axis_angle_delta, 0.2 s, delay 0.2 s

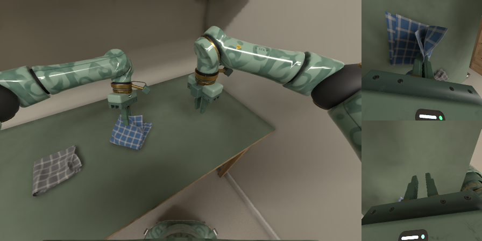R 531 -75 924, -1 1 -100, -78 -63 0, 20. L 501 216 876, -43 6 -90, -89 16 43, 3. Base. Head 0 50. Camera 194 0 1252, 64 0 -77, 0 -100 0

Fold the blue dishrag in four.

right position: 0.0 0.0 0.0
left position: 0.2 0.0 -0.5; rotation: 0.28 0.95 -0.16 0.7; gripper: 0.1
base: 0.0 0.0 0.0
